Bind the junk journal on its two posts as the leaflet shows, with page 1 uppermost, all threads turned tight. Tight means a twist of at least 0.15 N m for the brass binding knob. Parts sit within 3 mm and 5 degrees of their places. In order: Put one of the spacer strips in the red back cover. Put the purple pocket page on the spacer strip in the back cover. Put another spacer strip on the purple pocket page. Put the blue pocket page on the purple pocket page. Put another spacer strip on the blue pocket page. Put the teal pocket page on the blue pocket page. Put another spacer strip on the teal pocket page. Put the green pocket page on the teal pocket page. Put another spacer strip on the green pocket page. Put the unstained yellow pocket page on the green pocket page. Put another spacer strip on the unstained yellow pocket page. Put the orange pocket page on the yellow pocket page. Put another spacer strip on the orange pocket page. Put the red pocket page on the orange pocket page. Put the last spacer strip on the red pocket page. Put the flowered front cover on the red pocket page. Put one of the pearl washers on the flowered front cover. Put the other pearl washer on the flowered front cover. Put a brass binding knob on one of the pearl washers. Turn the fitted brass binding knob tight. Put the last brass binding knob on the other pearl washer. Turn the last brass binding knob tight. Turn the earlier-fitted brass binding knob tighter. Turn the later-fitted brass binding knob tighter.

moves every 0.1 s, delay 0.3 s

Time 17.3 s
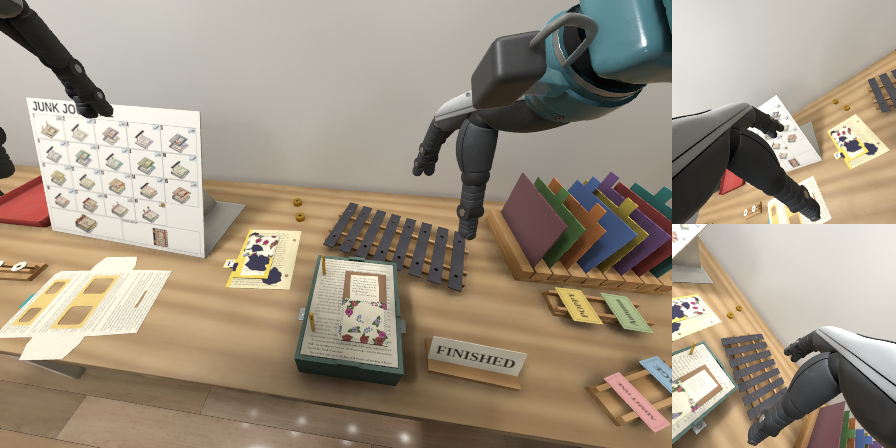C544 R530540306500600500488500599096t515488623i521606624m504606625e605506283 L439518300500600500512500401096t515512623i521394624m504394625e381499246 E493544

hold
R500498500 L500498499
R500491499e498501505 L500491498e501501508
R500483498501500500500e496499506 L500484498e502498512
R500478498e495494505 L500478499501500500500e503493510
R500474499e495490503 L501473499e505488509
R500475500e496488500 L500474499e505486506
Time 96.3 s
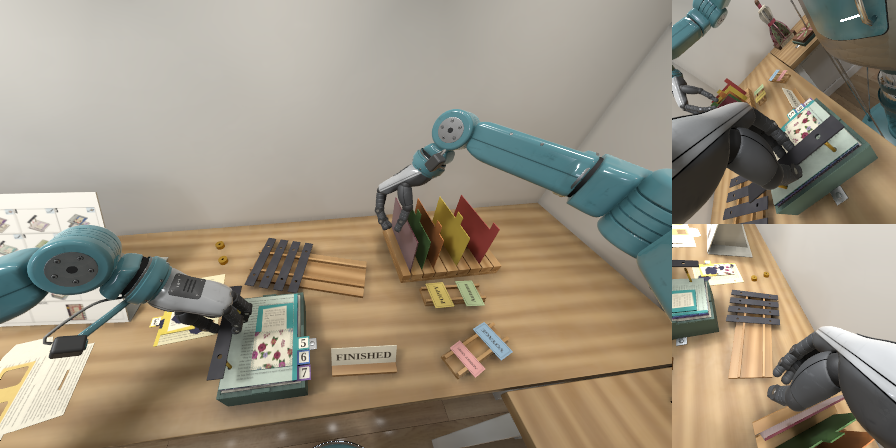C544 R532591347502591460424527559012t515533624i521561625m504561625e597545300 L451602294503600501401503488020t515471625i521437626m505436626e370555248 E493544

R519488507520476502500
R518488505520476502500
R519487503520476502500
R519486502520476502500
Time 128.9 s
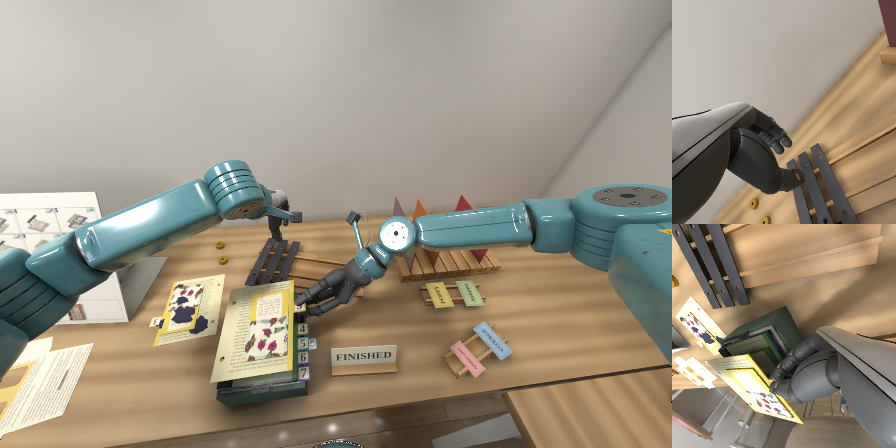C544 R483604305410499456500600498000t515540624i521552625m504552625e589551303 L466597349499600504496504400034t515478624i521429626m504428626e404561284 E493544

R499501499
R500501498
R500501499
R500501501
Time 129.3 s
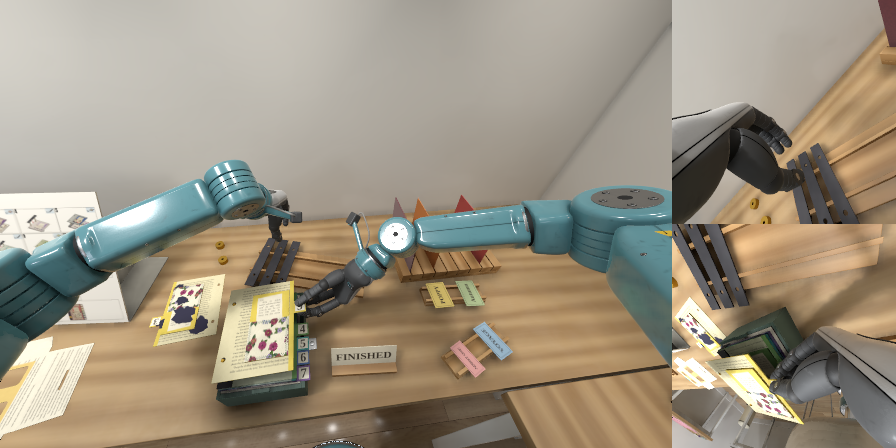C544 R483605306410499456500600498000t515540624i521552625m504552625e589552303 L466597349499600504496504400034t515478624i521429626m504428626e404561284 E493544

R500501501
hold
hold
hold
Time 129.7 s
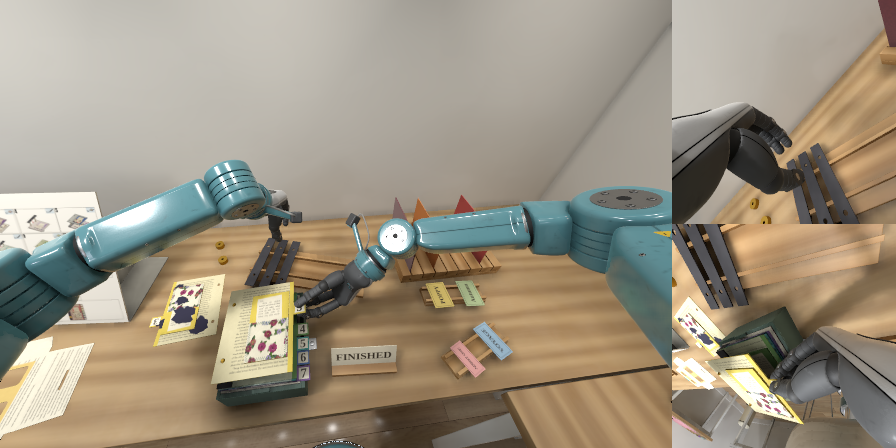C544 R483605305410499456500600498000t515540624i521552625m504552625e589552303 L466597349499600504496504400034t515478624i521429626m504428626e404561284 E493544

R501501499500500499500
R501502500500500497500
R500502500500500496500
R499502501500499496500
R498502501501499497500
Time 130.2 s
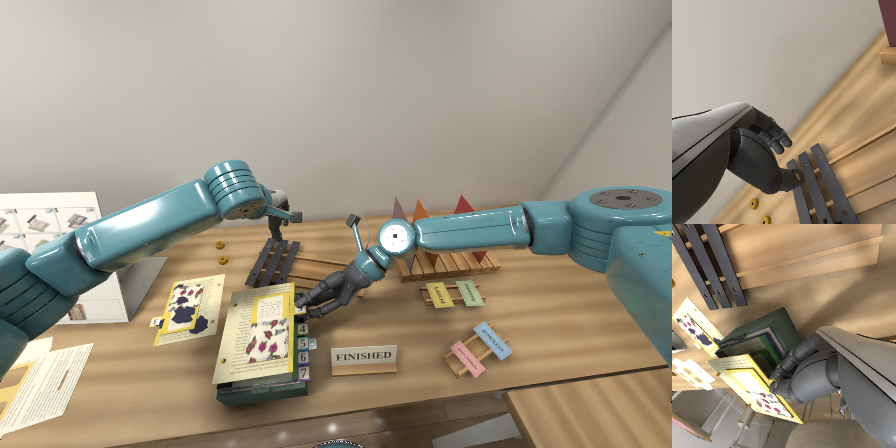C544 R483606305410500456501600498000t515540624i521552625m504552625e589552303 L466597349499600504496504400034t515478624i521429626m504428626e404561284 E493544

R499502500501500497500
hold
hold
hold
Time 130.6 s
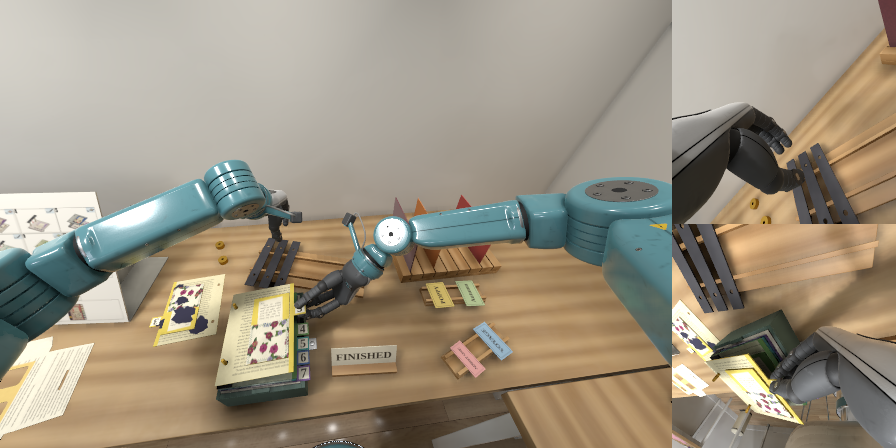C544 R482607306411505455506600499000t515540624i521552625m504552625e587550304 L466597349499600504496504400034t515478624i521429626m504428626e404561284 E493544

Rt501507498i500496499m500498499
R500499500t500501500i500499500m500499500
R500498500t500499500i500501500m500501500
R500498500t500499500i500502500m500502500
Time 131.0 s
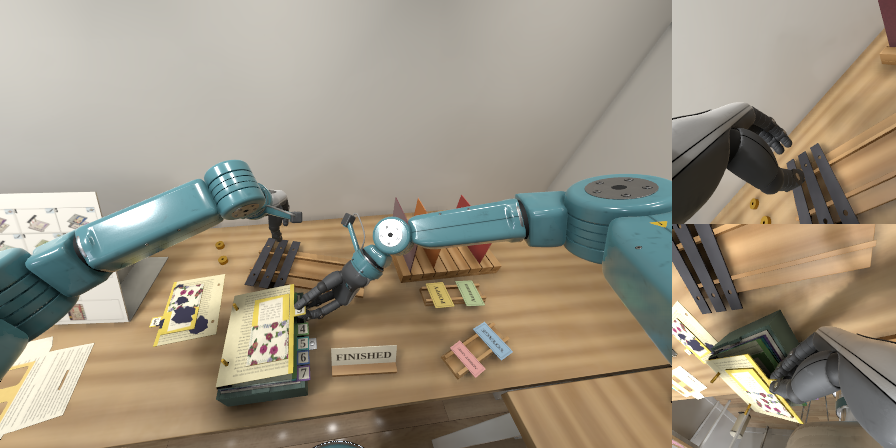C544 R482607305411506455508600499000t515540624i521552625m504552625e586549305 L466597349499600504496504400034t515478624i521429626m504428626e404561284 E493544

R500498500t500499500i500502500m500503500 L503503498500502498500
R501498501t500498500i500503500m500503500 L506506495500504495500
R506498503t500495500i500506500m500506500e502495500 L510512489500508491500
R511499506e507496498 L513517483499512487500
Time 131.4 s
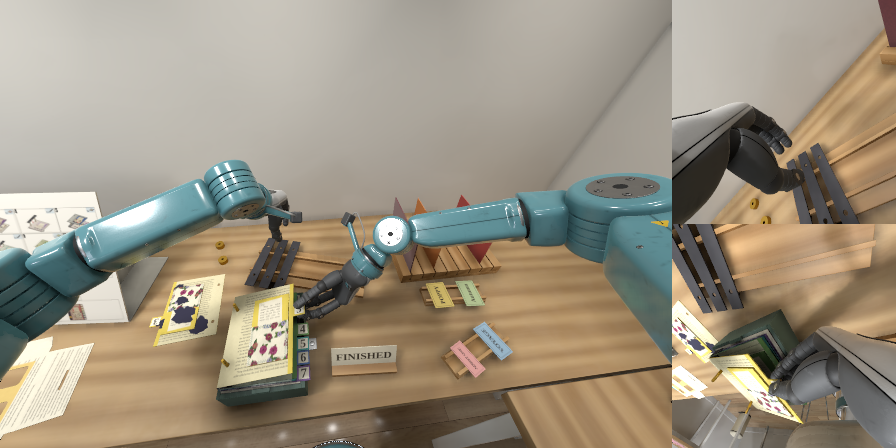C544 R482606305411506455507600499001t515538625i521554626m504554626e586549305 L467597349500600504496504400034t515478624i521429626m504428626e404561284 E493544

R517499508 L508517472495516484500
R519497510 L499510463491518485500e470504474
R516492508 L483489463486512492500e470486481
R511485505 L471469468482504499500
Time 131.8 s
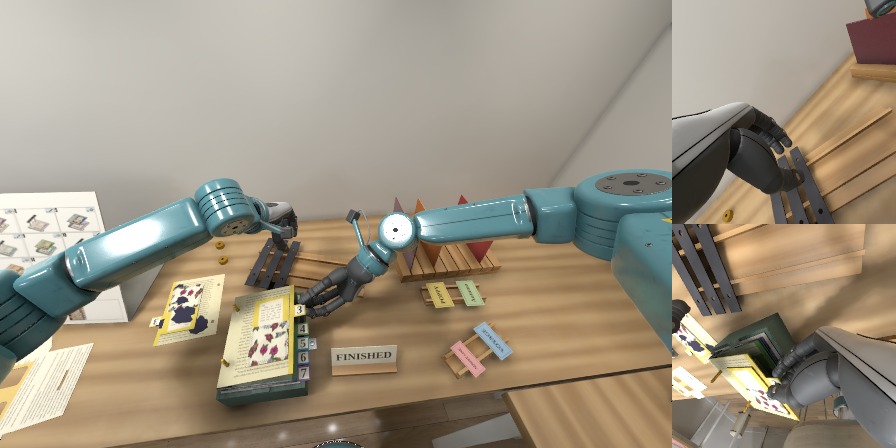C544 R486605307411506455507600499011t515534625i521560626m504560626e588547304 L472603343515599501482504402034t515478624i521429626m504428626e400565279 E493544

R507474504500499500500 L471456477478496503500
R505467506502497500500 L479451485475489503500
R509472514509490501500 L496453494474483500500
R513482523516482502500 L512460503476480497500
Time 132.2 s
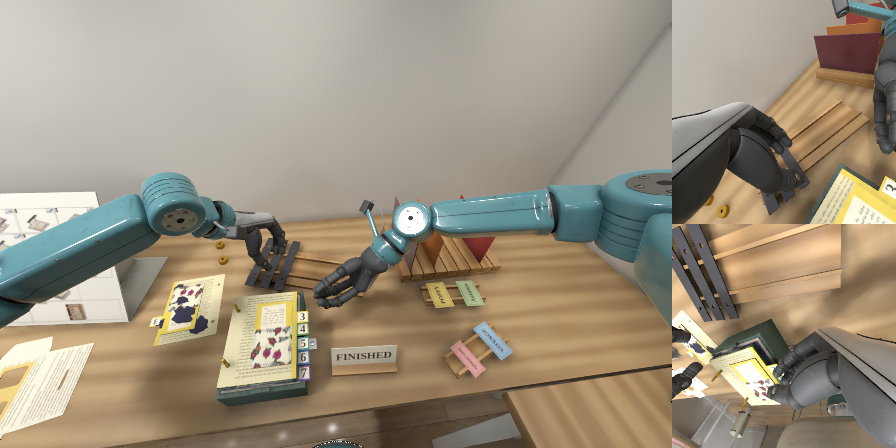C544 R492601310411506455508600499012t515533625i521560626m504561626e593545302 L464596328523595478470486406034t515478624i521429626m504428626e388562271 E493544

R516490528519478503500 L529473512478478495500
R517492527520477503500 L541486518480476495500e538489528
R517493525521476503500 L546501521482475498500
R517493524522476503500e490493505 L543512523484474501500
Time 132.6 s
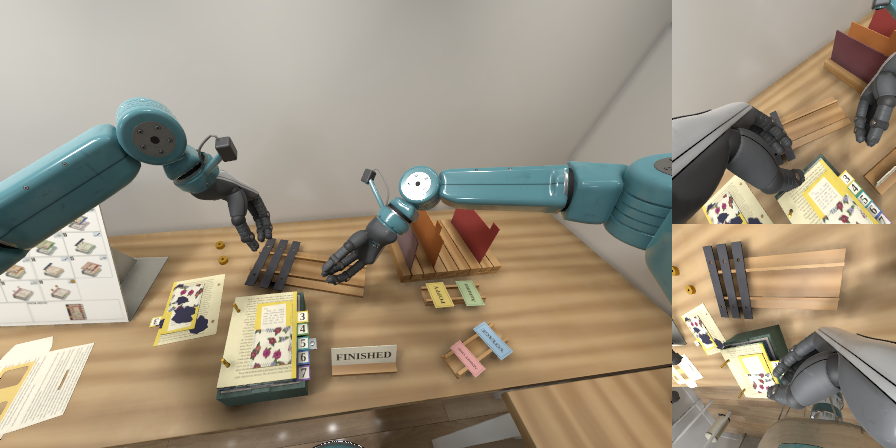C544 R497590317420513441504599516012t515533625i521560626m504561626e594540302 L465578326534582454493453412034t515478624i521429626m504428626e392551279 E493544

R517494523522476503500e491492504 L532521523488473507500
R517493521521476503500e492493503 L520527521491473512500
R518493519521476503500 L508529517495475516500
R519493517521476503500 L498529514498476520500
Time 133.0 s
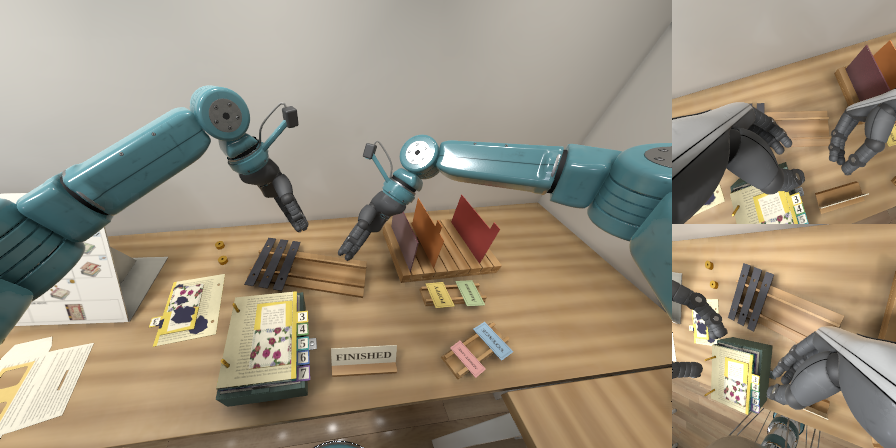C544 R505588327443532424489589545012t515533625i521560626m504561626e590539304 L484579334554568450522432430034t515478624i521429626m504428626e410548290 E493544

R519493516522476503500 L490528512500477522500
R520493515522477503500 L485528510503479523500
R521493512521477503500 L481528508505481524500
R521494510521476503500 L479528507507482525500
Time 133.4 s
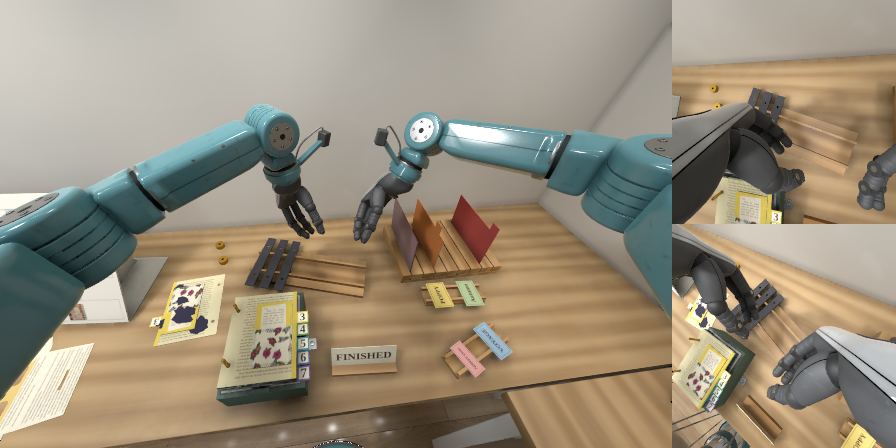C544 R514586335469554422466570562012t515533625i521560626m504561626e588536305 L486592342551579465562438451034t515478624i521429626m504428626e425547294 E493544

R521494509521476503500e512493494 L477528507509484526500
R522494508521476503500 L475529506511487525500
R523493506521476502500 L478527505511490522500
R524494504521476502500 L482526503509492517500
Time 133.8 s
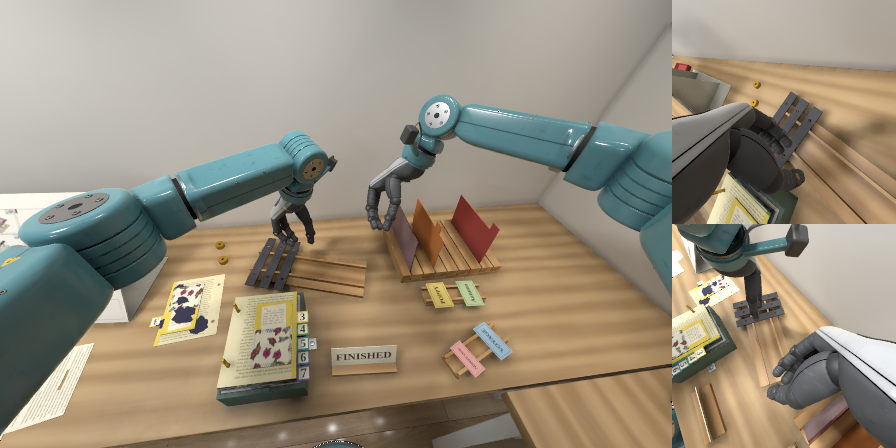C544 R524584341492577436440547565012t515533625i521560626m504561626e591535303 L477604347527595484590469469034t515478624i521429626m504428626e434548295 E493544

R525494503521476503500 L490523502505495510500
R525495502521476503500 L496518501502498505500
R526495500521476503500 L499510500
R527495499521476503500
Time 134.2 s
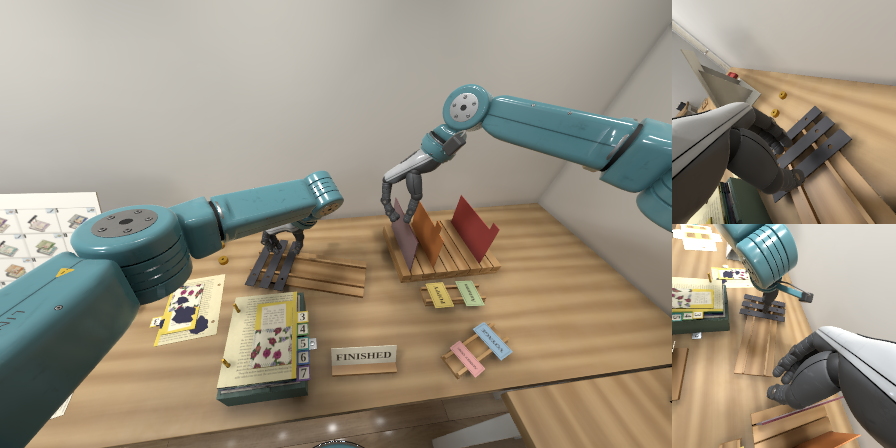C544 R535582344507593464418526551012t515533625i521560626m504561626e599533299 L467616349499600500598501481034t515478624i521429626m504428626e441553295 E493544

R528495498521477503500
R528496497521477503500
R528496496520476503500 L501500500
R527499495519478502500
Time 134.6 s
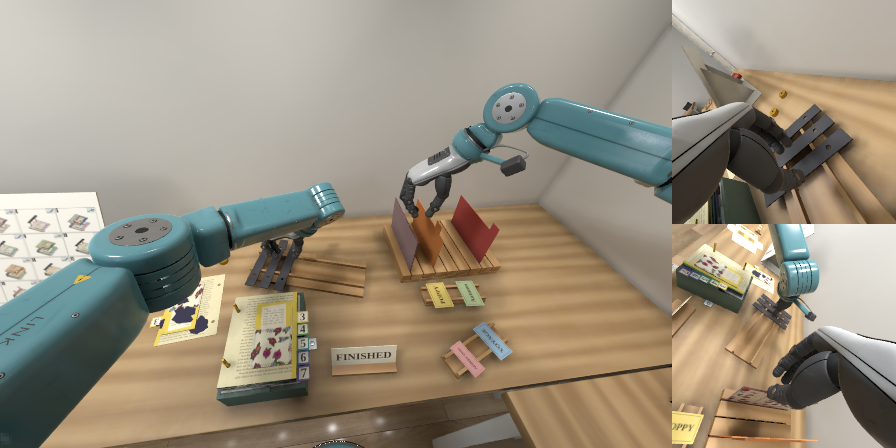C544 R546580346509600498404509525012t515533625i521560626m504561626e610535291 L466620349497600501598503482034t515478624i521429626m504428626e444556294 E493544

R521509497515483501500
R513519501509489501500e509504487
R506522503504495501500 Le499497501
R502519504
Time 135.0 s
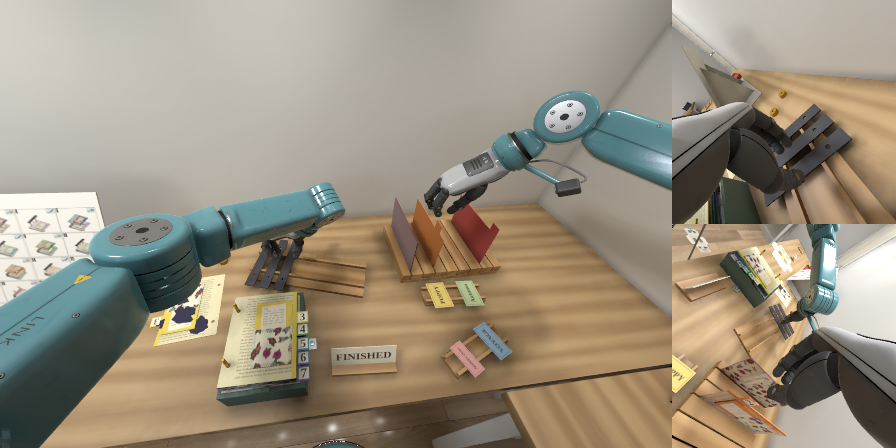C544 R558579345501596529400503494012t515533625i521560626m504561626e620538279 L466620350497600501598503482034t515478624i521429626m504428626e444556294 E493544

R500511502
L500500500
hold
hold
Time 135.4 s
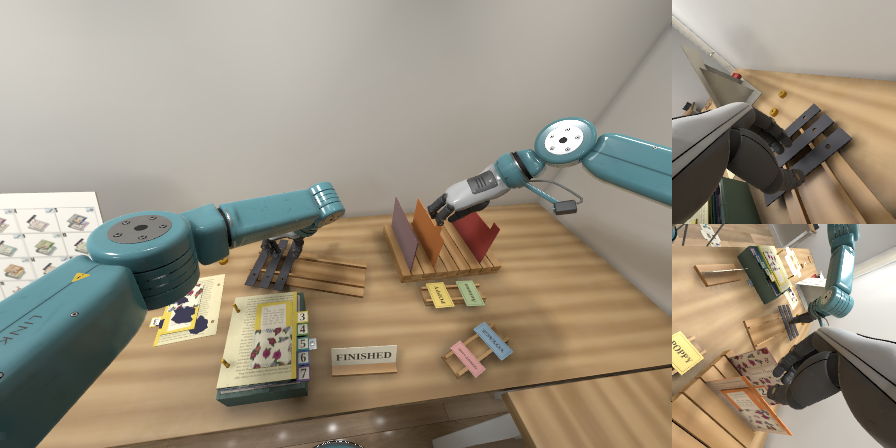C544 R560587346498594534401502487012t515533625i521560626m504561626e622540276 L466620349497600500598503482034t515478624i521429626m504428626e444555294 E493544

R500500500 L501506499
L503513499500499500500
L503516499e507514496
L503515499e506514495
L502512499
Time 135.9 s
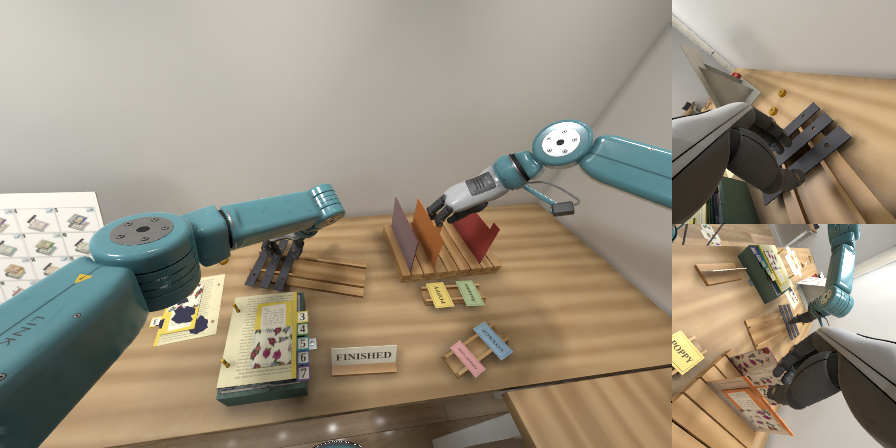C544 R560588346498594534401502487012t515533625i521560626m504561626e622540276 L467621349497600501598503482034t515478624i521429626m504428626e444555294 E493544

L504508499
L503506499
L502504500
L501502500
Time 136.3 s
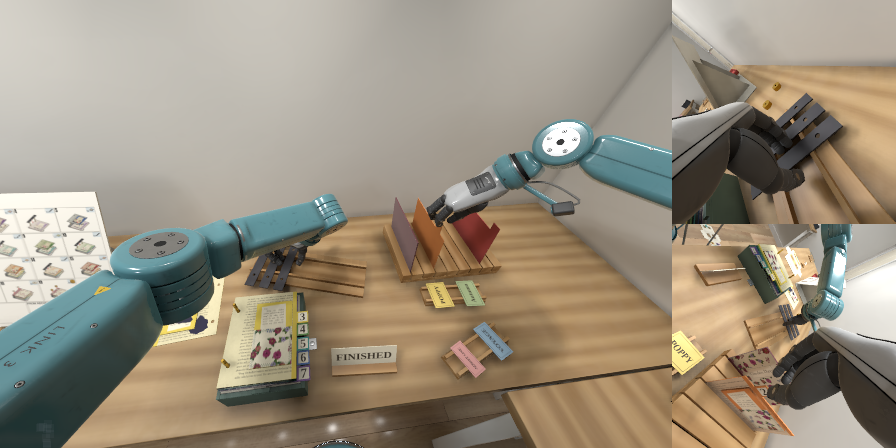C544 R560587346498594534401502487012t515533625i521560626m504561626e622540276 L468627349497600500598503483034t515478624i521429626m504428626e447560292 E493544

hold
hold
Lt500495500i500506500m500506500
hold
Lt500495500i500506500m500506500
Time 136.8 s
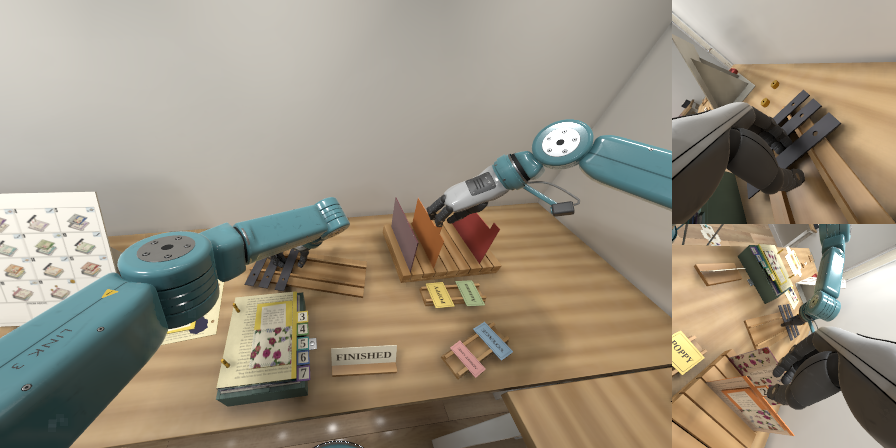C544 R560588346498594534401502487012t515533625i521560626m504561626e622540276 L469629349497600500598503483034t515478624i521429626m504428626e449561292 E493544

Lt500496500i500506500m500506500
Lt500496500i500506500m500506500
Lt500499500i500502500m500501500
Lt500495499i500503499m500501499
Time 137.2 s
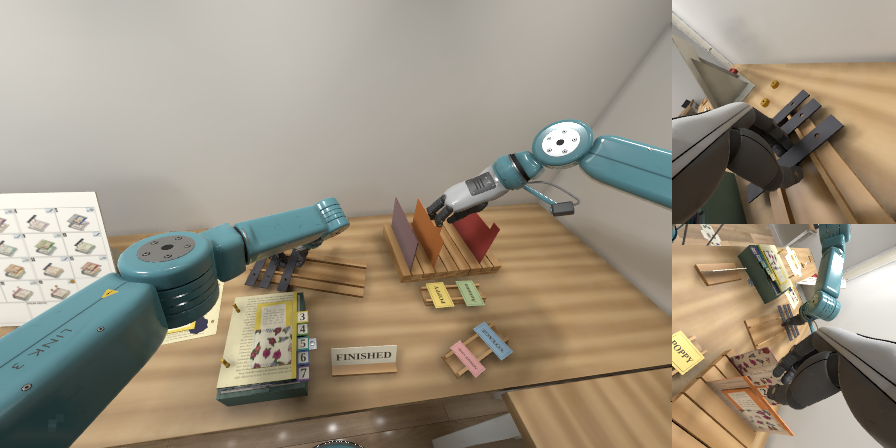C544 R560588346498594534401502487012t515533625i521560626m504561626e622540276 L469629348497600500598503483024t515473624i521434626m504434626e449561292 E493544

Lt501493498
Lt501492499i500505499m500503499
Lt500493499
hold
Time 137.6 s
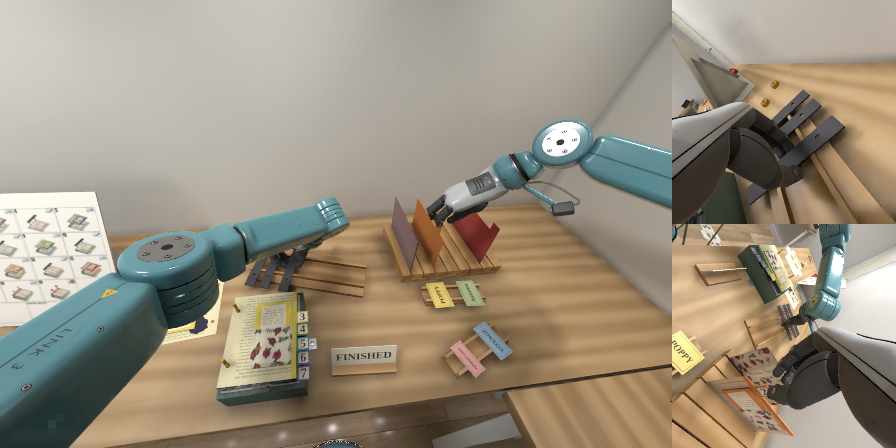C544 R560588346498594534401502487012t515533625i521560626m504561626e622540276 L469628349497600501598503483021t515473625i521437626m504437626e449561292 E493544

hold
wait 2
L500498500
L500494500
L500484500
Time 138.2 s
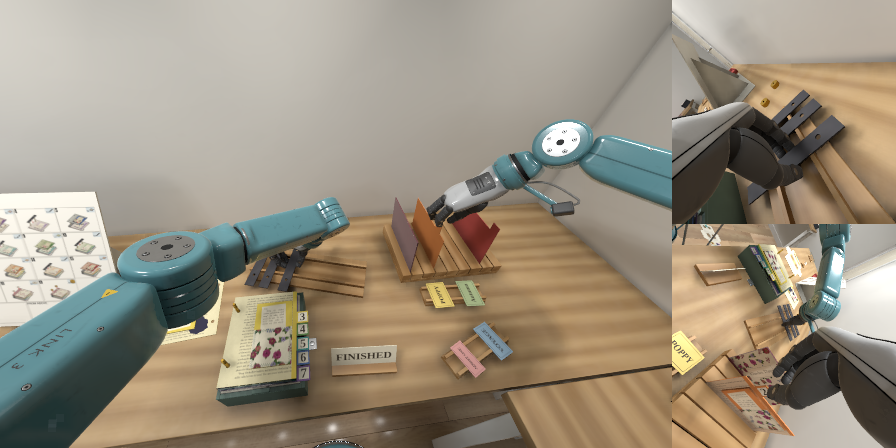C544 R560588346498594534401502487012t515533625i521560626m504561626e622540276 L469628349497600501598503483020t515472625i522437626m504437626e449561292 E493544

L500471500500501500500
L500463503500507500500
L500459508500518500500e476474507
L499461510500527500500e470472506
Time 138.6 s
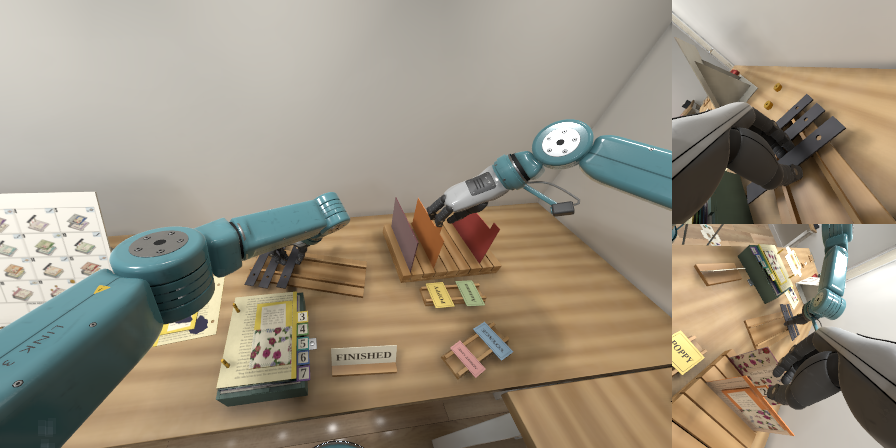C544 R560588346498594534401502487012t515533625i521560626m504561626e622540276 L469624348497600501598503482020t515472625i522437626m504437626e447560292 E493544

L499465509499531500500e466474502
L498469507499533500500e465477499
L498472504500533500500e464479497
L497474500500533500500
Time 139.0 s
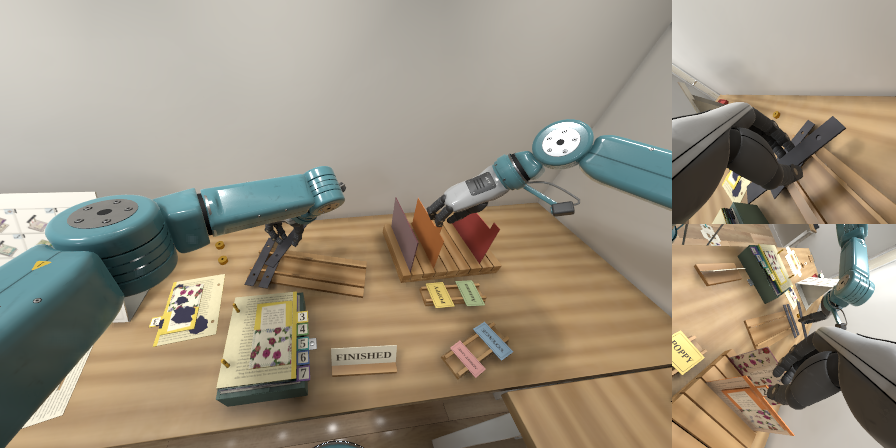C544 R560588346498594534401502487012t515533625i521560626m504561626e622540276 L469607352497600502589503454020t515472625i522437626m504437626e437550295 E493544

L496477496500534499500
L495479493500534499500
L494483489499533500500
L494485486499533500500t502493498e463489483
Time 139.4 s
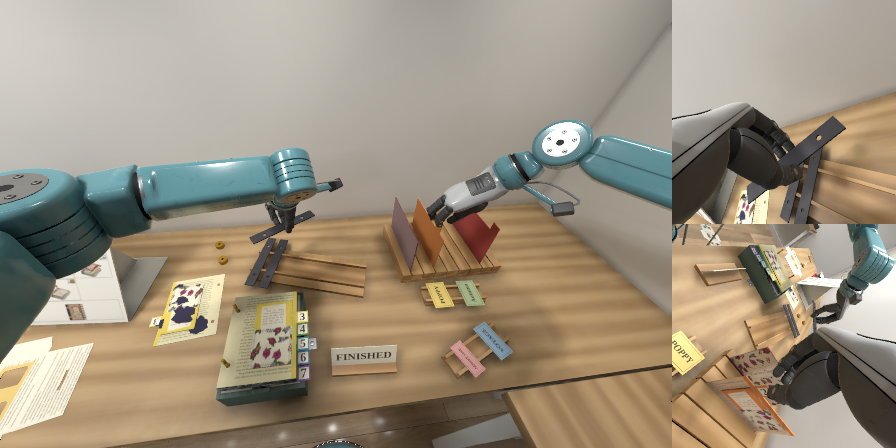C544 R560588346498594534401502487012t515533625i521560626m504561626e622540276 L468595353498600503556504417020t515472625i522437626m504437626e422541294 E493544

L494488483500533500500e464491481
L492491479500533500500e464495478
L491494475499533500500e464498475
L491496472499533500500
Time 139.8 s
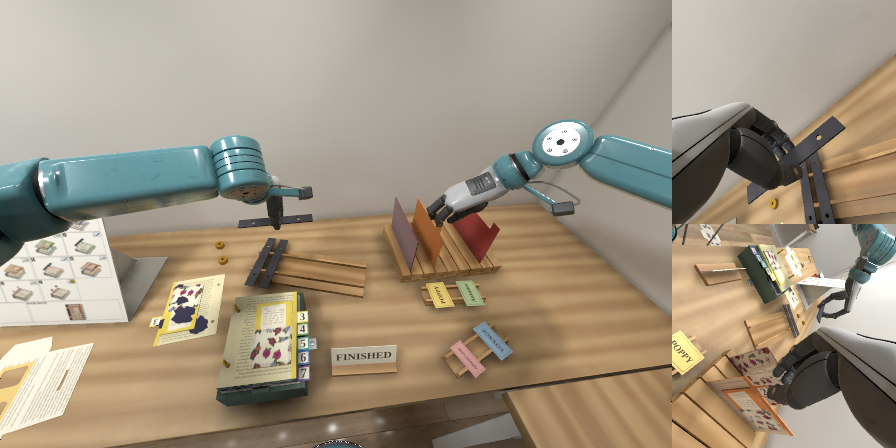C544 R560588346498594534401502487012t515533625i521560626m504561626e622540276 L465588348500600503510503401020t515472625i522437626m504437626e405536288 E493544

L491499469499534500500
L490502465499534500500
L488505461499533500500
L488507458499533500500
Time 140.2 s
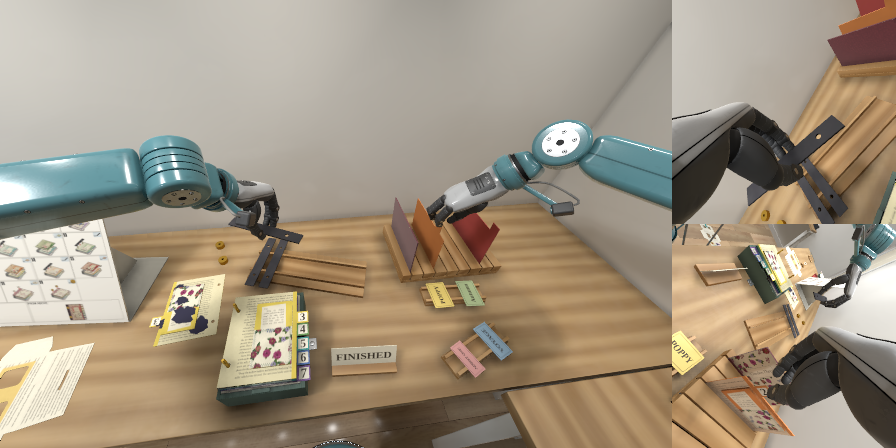C544 R560588346498594534401502487012t515533625i521560626m504561626e622540277 L462585337501600503461503408020t516472625i522437626m504437626e390535278 E493544

L488510455499534500500
L487513451499534500500t499493498i499505498
L486515448499533500500e483507471
L487519452499529500500e487506475
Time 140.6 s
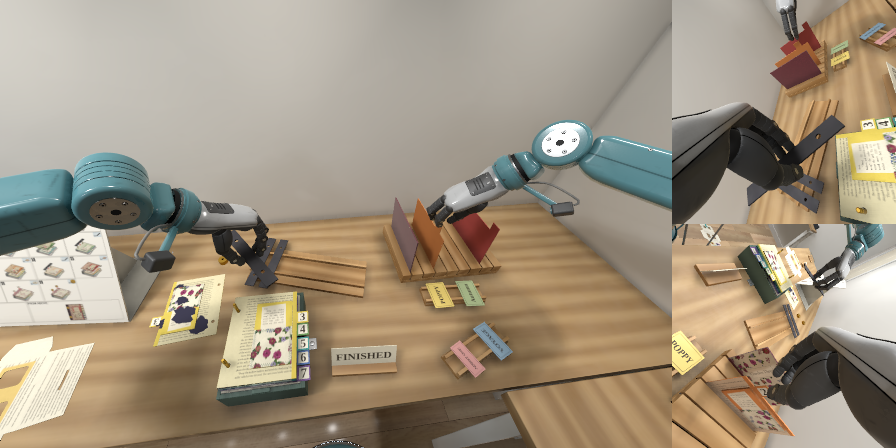C544 R560588346498594534401502487012t515533625i521560626m504561626e622540276 L457587319502600503422503438020t516472625i522437626m504437626e378537265 E493544

L490523460499523500500
R500500500 L493525473498515501500
L496523488498507501500
L499517497
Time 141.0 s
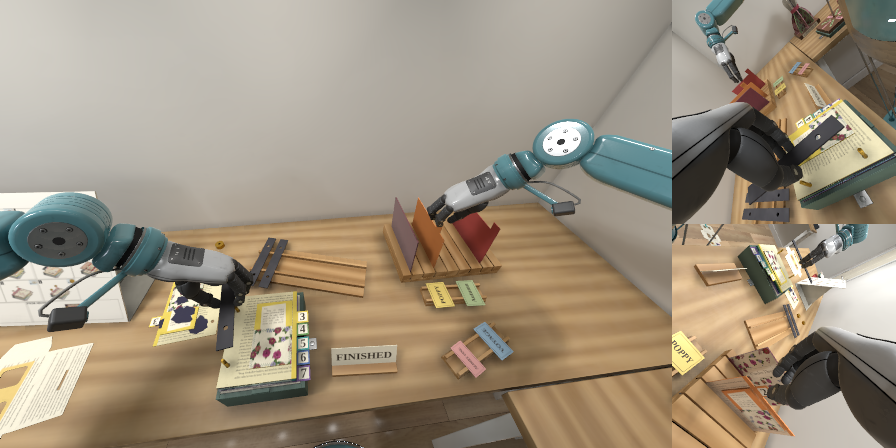C544 R560587346498594534401502487012t515533625i521560626m504561626e622540276 L452594299503600502403504478020t515473624i521438626m504437626e371540252 E493544

hold
L500502500500500500500
hold
hold
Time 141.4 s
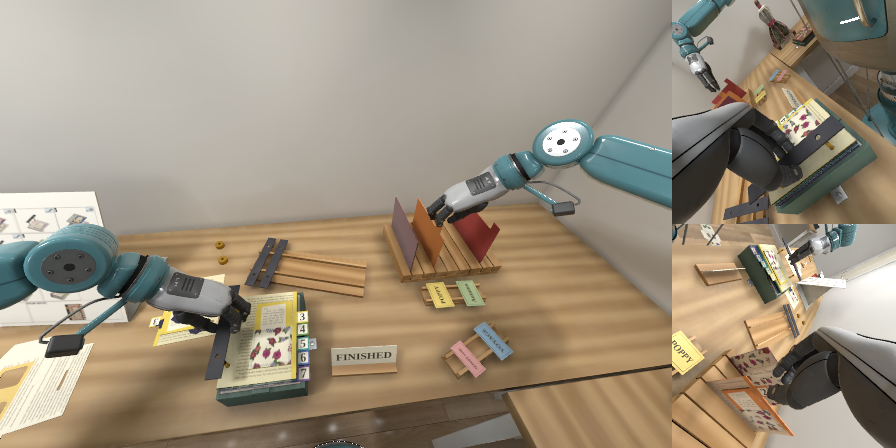C544 R560587346498594534401502487012t515533625i521560626m504561626e622540276 L450602294503600500401503488020t515473624i521438626m504437626e370543250 E493544

L501504500
L502508499501499500500
hold
L500502499
L500502500
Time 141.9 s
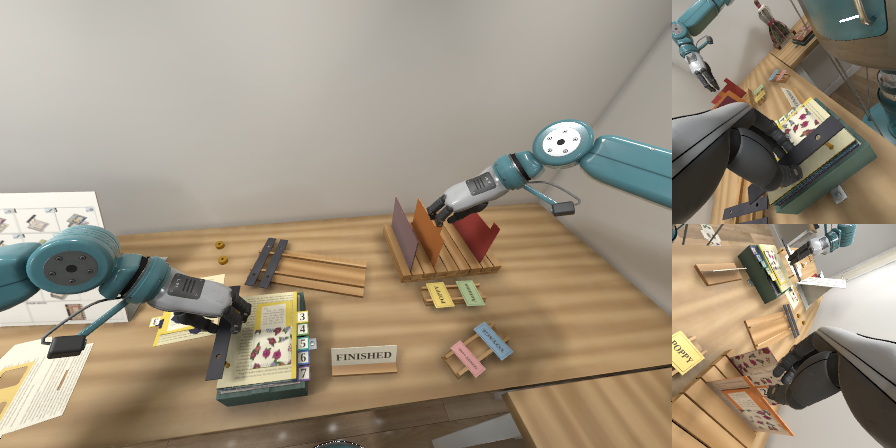C544 R560587346498594534401502487012t515533625i521560626m504561626e622540276 L451603294503600500401503488020t515473624i521438626m504437626e370544250 E493544

L500503500
L501503501
hold
L500501501t502493499i500504499
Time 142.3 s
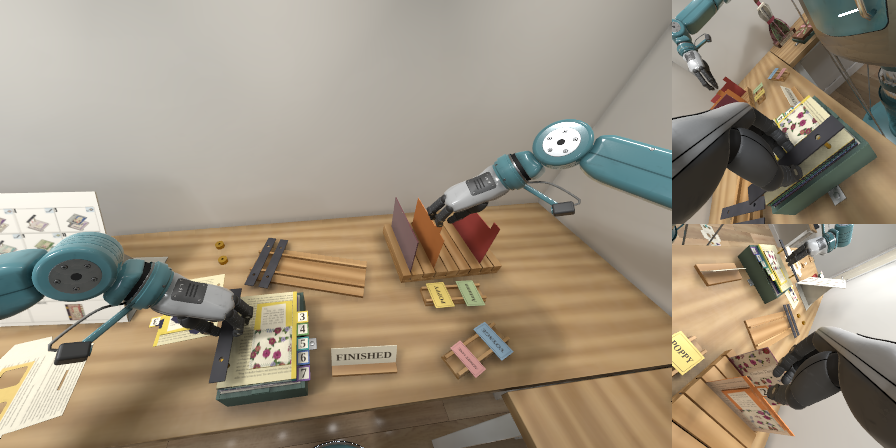C544 R560587346498594534401502487012t515533625i521560626m504561626e622540276 L451605293503600501401503487020t515473624i521438626m504437626e370545250 E493544

L499501500
hold
L499501499
L500501499
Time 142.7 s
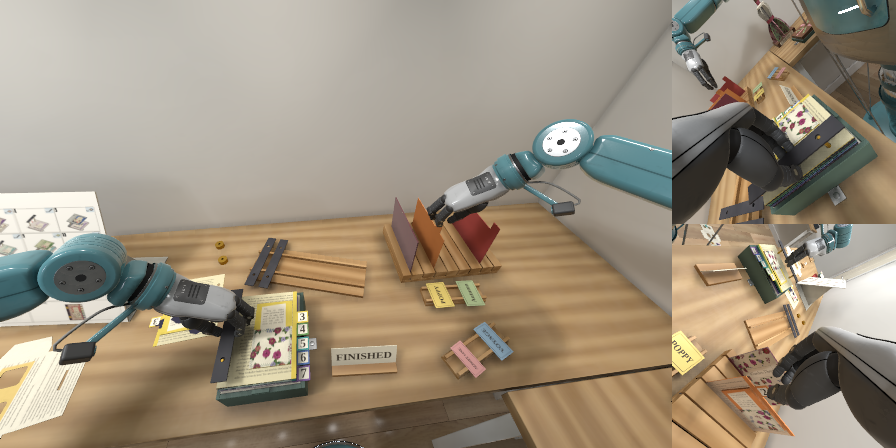C544 R560587346498594534401502487012t515533625i521560626m504561626e622540276 L451605294503600501401503487020t515473624i521438626m504437626e370545250 E493544

hold
hold
hold
R500505502 L500502500
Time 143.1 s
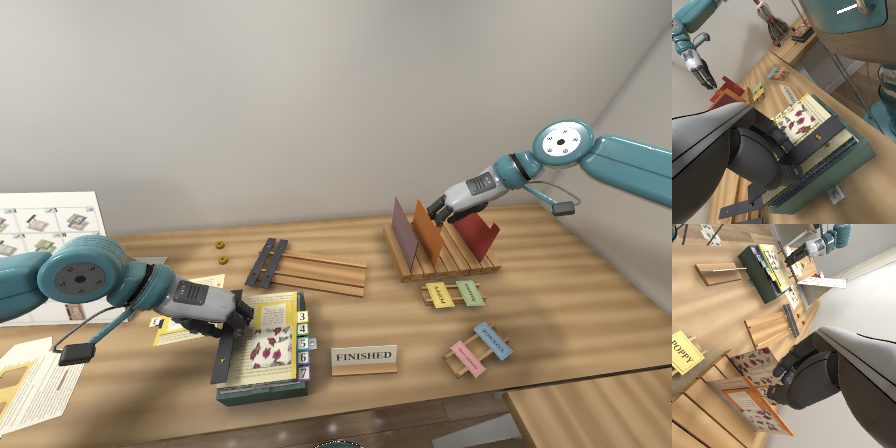C544 R560587346498594534401502487012t515533625i521560626m504561626e622540276 L451606294503600501401503487020t516473625i521438626m504437626e370545250 E493544

R501510504 L500504500
R501514505 L500506501
R501515505 L500506500
R500513505500499500500 L500505500
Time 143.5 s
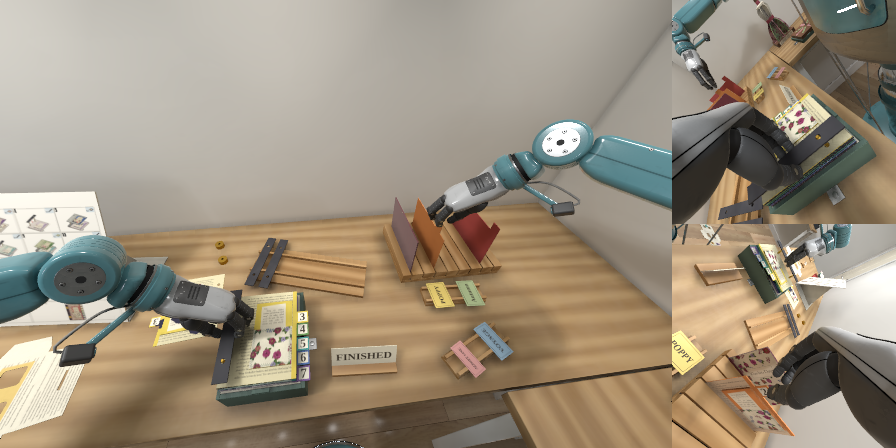C544 R560588347498594534401502487012t515533625i521560626m504561626e622541277 L451606294503600501401503487020t516473625i521438626m504437626e370545250 E493544

R500510504 L500504500
R500506502 L500505500
L500505500t500493498
hold
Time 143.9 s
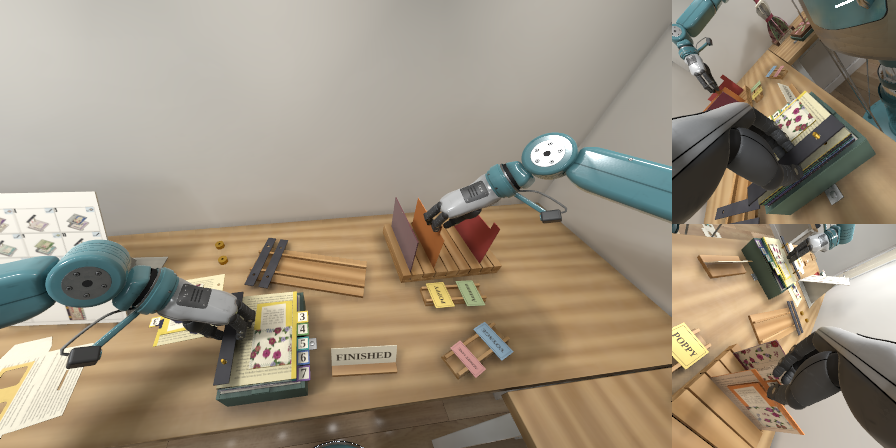C544 R560594349498594534401502487012t515533625i521560626m504561626e621543278 L451608294503600501401503487020t516473625i521438626m504437626e370546250 E493544

R500500500 L500501500
hold
hold
Rt500505500i500496500m500496500 Lt500495499i500503499m500502499
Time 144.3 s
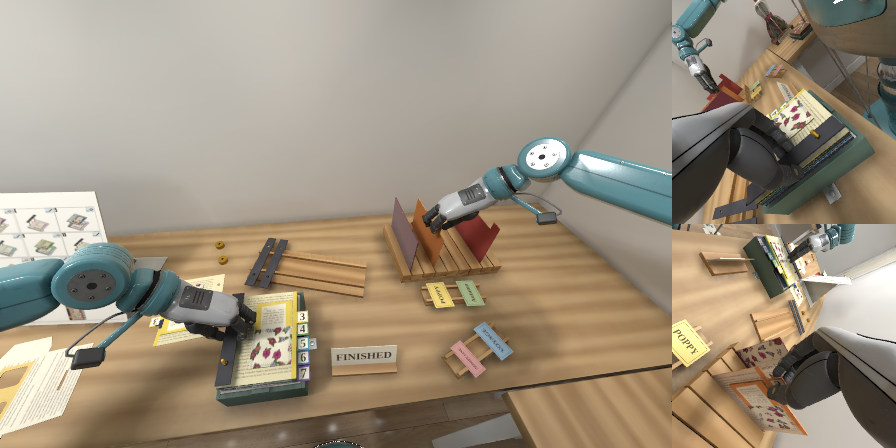C544 R560596349498594534401502486012t515533625i521560626m504561626e620543279 L451610294503600501401503487020t515473624i521438626m504437626e370547250 E493544

Rt500507500i500493500m500494500 Lt500498500i500501500m500501500
Rt500507499i500493499m500494499 Lt500501500i500499500m500499500
Rt500507499i500493499m500494499 Lt500501500i500499500m500498500
Rt500504499i500497499m500499499 Lt500502500i500498500m500498500
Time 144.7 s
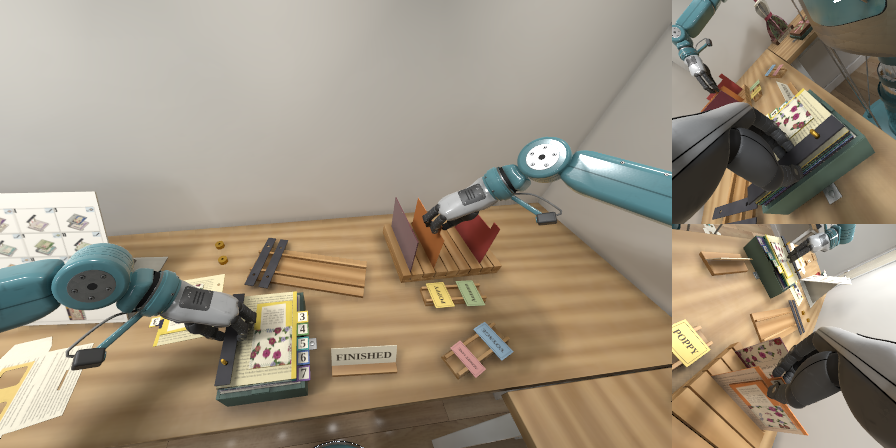C544 R560596349498594534401502487008t515535625i521558626m504558626e620543279 L451610294503600501401503487021t515473624i521438626m504437626e370547250 E493544

Rt501508497i499495498m500499499 Lt500502500i500497500m500497500
Rt501513495i499492496m500497498 Lt500505500i500493500m500493500
Rt501513495i499491496 Lt500503500i500493500
Li500496500
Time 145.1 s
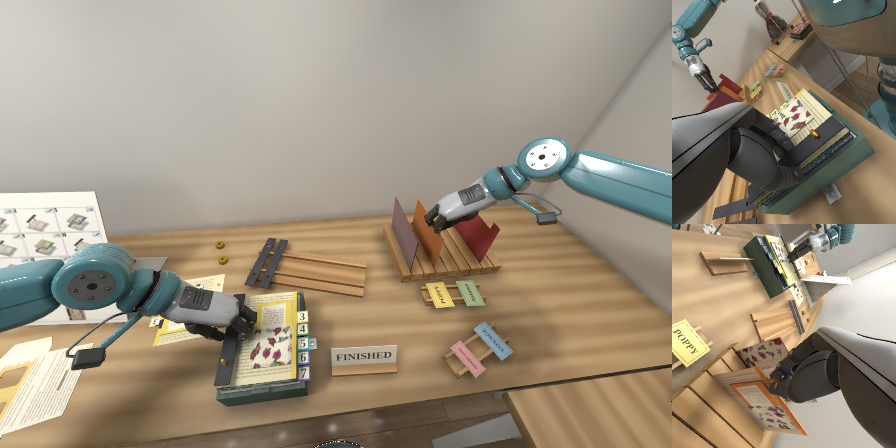C544 R560596349498594534401502487000t515540625i522553626m504554625e620543279 L451610294503600501401503487025t515475625i521436626m504435626e370547250 E493544

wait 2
L500499500
L500498500
L500495500
R500499500 L500489500
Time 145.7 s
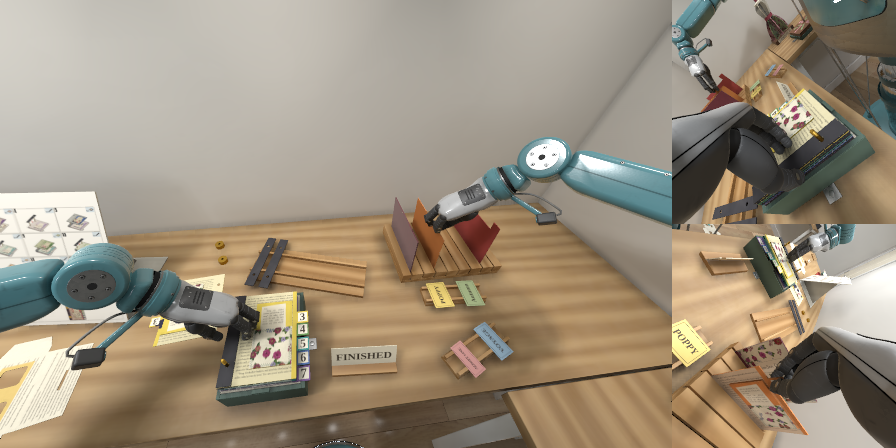C544 R560596349498594534401502487000t515541624i521553625m504554625e620543279 L451610294503600501401503487035t515478624i521429626m504428626e370547250 E493544

R500496500 L500476500
R499491500 L501466503500498500500
R499484500 L507470519500489500500e504487510
R499476500 L512481536500480500500e510489522
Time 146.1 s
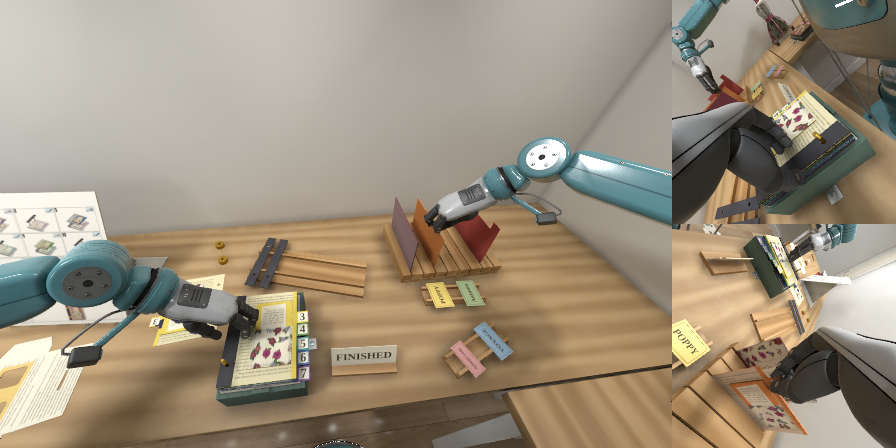C544 R560596349498594534401502487000t515541624i521553625m504554625e620543279 L451607294503600501401503487035t515478625i521429626m504428626e370546250 E493544

R497466499499502499500 L514492548500473500500e514493528
R494457496496504499500 L514499552500469500500e518497531
R489456488490511499500 L512501551500467500500
R485462480484518498500 L509502549501467499500
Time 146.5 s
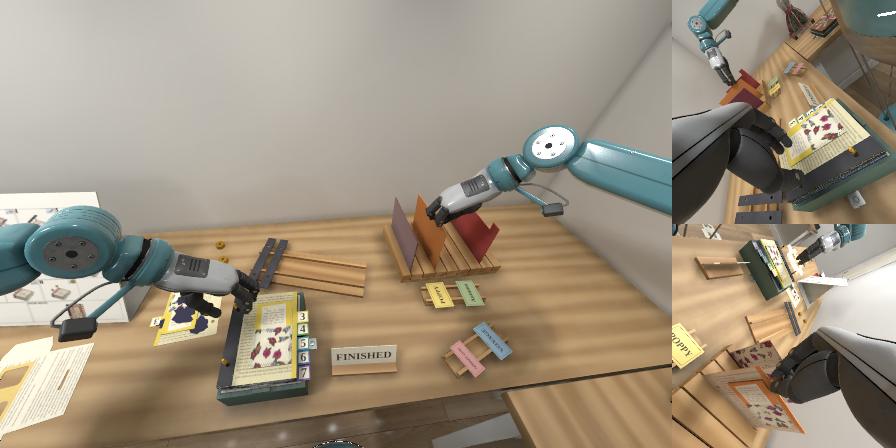C544 R560589349498594534401502487000t515541624i521553625m504554625e620541279 L454596302502600502404503472035t515478625i521429626m504428626e371541254 E493544

R483467478481522497500 L506502548501467499500
R482470478479524497500 L503503545501466500500
R482474479479525497500e489481511 L500503542501466500500
R482478481479524497500e488481510 L497502540501467500500e524502523
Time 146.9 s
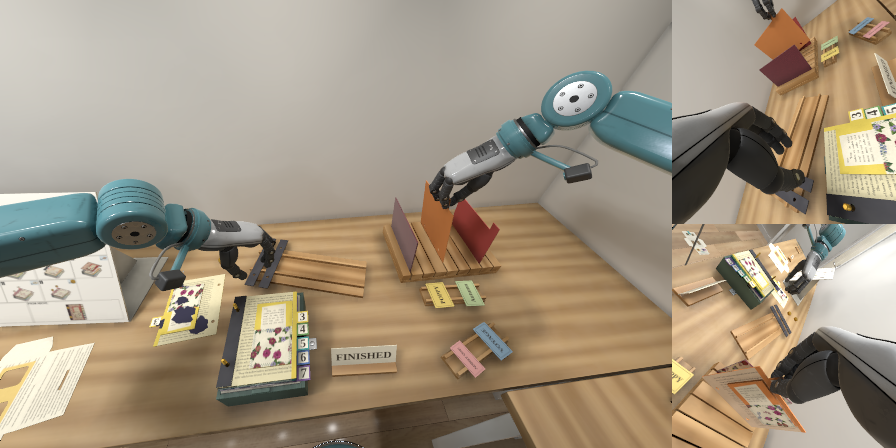C544 R556572344504598521400504502000t515541624i521553625m504554625e619535281 L459596323502600502427503432035t515478625i521429626m504428626e379541267 E493544

R482481482479524497500 L495502535501470500500
R481485483479524497500 L495501528501475501500
R481489484479524497500 L495502519501482501500
R481492485479524497500 L496501511501488500500
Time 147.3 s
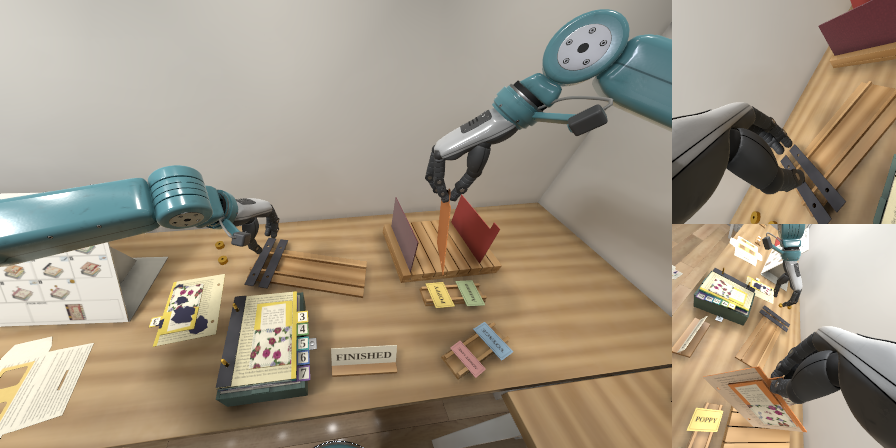C544 R548560334511599488407514534000t515541624i521553625m504554625e615527285 L459597341501600502468503405035t515478625i521429626m504428626e389542277 E493544

R481495486479524497500 L498501505
R482498487479525497500
R482502488479525497500 L500500500500500501500
R481506489479524498500e493498505
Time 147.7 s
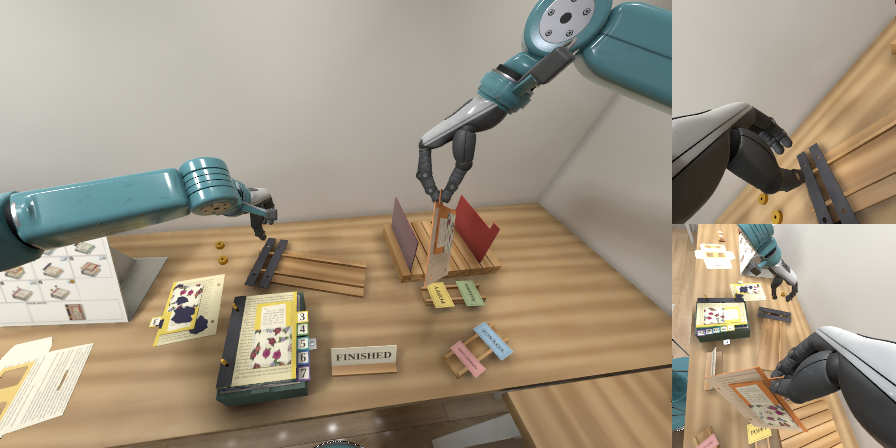C544 R540555325505589455425533557000t515541624i521553625m504554625e609523289 L457597350500600504496504400035t515478625i521429626m504428626e396543282 E493544

R481510490479524498500e495500504 L500500500
R481512490480524497500e496503504
R480516491480524497500e496505505
R480518493479524497500
